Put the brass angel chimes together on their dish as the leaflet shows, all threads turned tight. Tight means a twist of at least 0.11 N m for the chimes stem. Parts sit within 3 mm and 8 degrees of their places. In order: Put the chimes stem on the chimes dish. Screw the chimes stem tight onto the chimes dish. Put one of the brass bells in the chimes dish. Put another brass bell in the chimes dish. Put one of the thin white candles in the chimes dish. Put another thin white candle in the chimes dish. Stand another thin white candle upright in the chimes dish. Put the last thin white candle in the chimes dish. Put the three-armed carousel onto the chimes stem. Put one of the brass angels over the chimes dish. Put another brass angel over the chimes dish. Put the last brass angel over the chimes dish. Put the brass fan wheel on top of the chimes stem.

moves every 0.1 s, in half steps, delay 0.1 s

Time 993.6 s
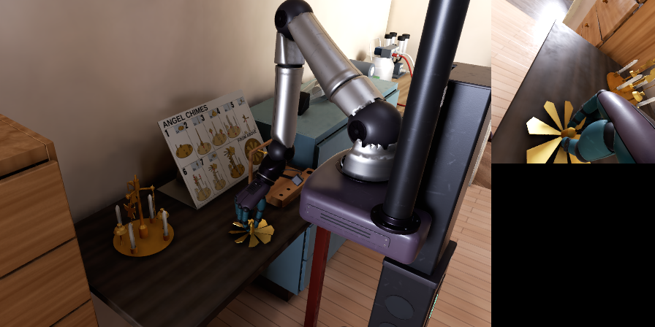C529 R509682476500600500421500439004t515533625i516560626m507543574r490540566l479539559e533543509

Rt501512496i501489496m500500497r500500497l501500497
Rt501513496i502489496
Rm500500497r500500497
R503496500m500500497r500500497l500500498
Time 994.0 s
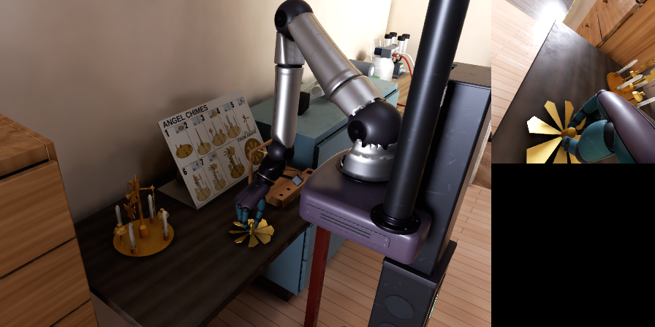C529 R509682476500600500421500439003t515534624i516559625m507543571r491540563l479539556e533543509

R503478500m500500497l500500498
R500454500m500500497r500500497l500501498
R489426499
R476402497500502500500m500500497r499500497l500501498
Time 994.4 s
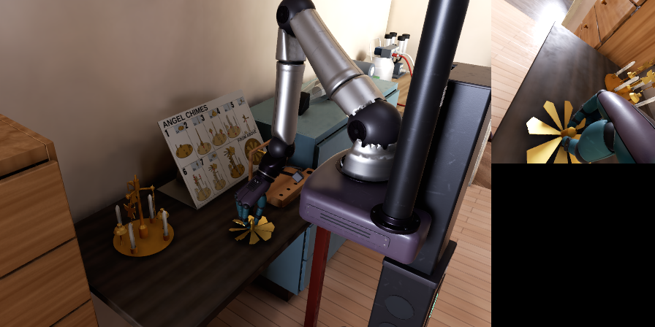C529 R509676476500600500421500439003t515534624i516559625m507544568r491540560l479540554e535538505

R461378494500504500500
R452360494m500500497r500501498l500501498
R445346492500504500500
R444342493500506500500
